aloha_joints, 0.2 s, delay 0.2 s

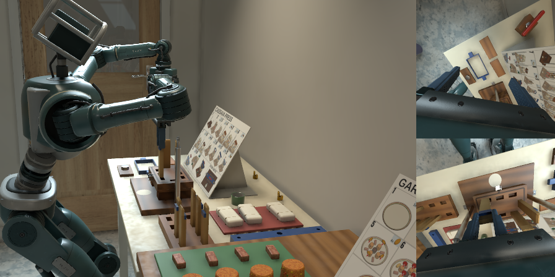R joints 105 28 -89 118 -74 91 -90, 344 -61 217, 0 -1 -100, 1 100 -1, 27. L joints 140 61 -126 92 -68 99 -104, 440 383 305, 0 0 -100, 77 -63 0, 110. Torso joints 306. Base. Camera 39 -1617 658, 28 92 -26, 96 -28 3
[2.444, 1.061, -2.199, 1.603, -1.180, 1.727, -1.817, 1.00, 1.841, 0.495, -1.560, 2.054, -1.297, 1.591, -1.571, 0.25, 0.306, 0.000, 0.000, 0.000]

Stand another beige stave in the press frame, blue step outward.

[2.444, 1.061, -2.198, 1.603, -1.179, 1.727, -1.816, 1.00, 1.849, 0.212, -1.570, 1.840, -1.301, 1.559, -1.497, 0.18, 0.306, 0.000, 0.000, 0.000]
